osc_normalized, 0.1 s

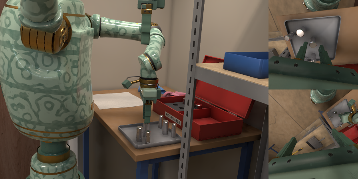R 327 -250 389, 0 0 -100, 0 100 0, 110. L 354 -9 77, 0 0 -100, -11 99 0, 36. Base. Camera 311 -1039 449, -1 97 -25, 100 2 5

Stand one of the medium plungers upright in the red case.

[0.000, 0.000, 0.000, 0.000, 0.000, 0.000, -1.00, 0.001, -0.003, -0.023, 0.000, 0.000, 0.000, 0.34, 0.000, 0.000, 0.000]
